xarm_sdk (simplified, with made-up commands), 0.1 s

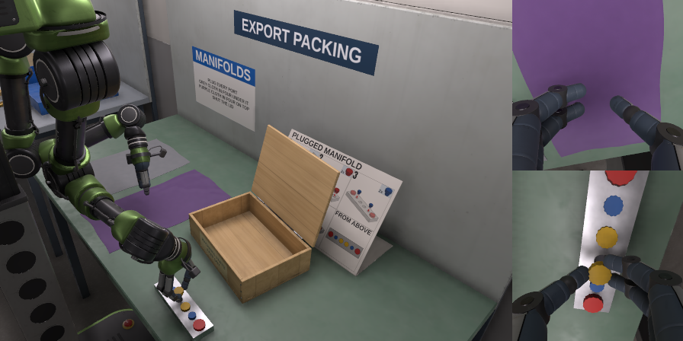R 165 -347 58, 0 0 -100, -98 -20 0, 15, tips 0 -17 145, 12 15 146, -12 17 147. L 295 59 106, 0 0 -100, -34 -94 0, 25, tips 0 22 146, 12 -20 146, -12 -21 146. Base. Camera -158 -1000 871, 56 63 -54, 75 -66 1
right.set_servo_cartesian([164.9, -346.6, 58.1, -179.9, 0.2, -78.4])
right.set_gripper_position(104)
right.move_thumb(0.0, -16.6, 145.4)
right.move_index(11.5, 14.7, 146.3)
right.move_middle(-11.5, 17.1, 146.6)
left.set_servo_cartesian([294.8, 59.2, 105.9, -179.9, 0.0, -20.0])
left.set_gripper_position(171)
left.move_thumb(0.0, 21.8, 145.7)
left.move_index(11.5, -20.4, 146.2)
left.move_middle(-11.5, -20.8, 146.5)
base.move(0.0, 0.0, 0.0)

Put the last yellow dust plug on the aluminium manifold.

right.set_servo_cartesian([163.7, -345.7, 55.9, -180.2, 0.0, -78.3])
right.set_gripper_position(3)
right.move_thumb(0.0, -7.5, 142.6)
right.move_index(11.5, 8.3, 144.0)
right.move_middle(-11.5, 7.5, 143.3)
left.set_servo_cartesian([294.6, 59.1, 105.9, -179.9, 0.0, -20.0])
left.set_gripper_position(170)
left.move_thumb(0.0, 21.5, 145.7)
left.move_index(11.5, -20.5, 146.1)
left.move_middle(-11.5, -21.5, 146.4)
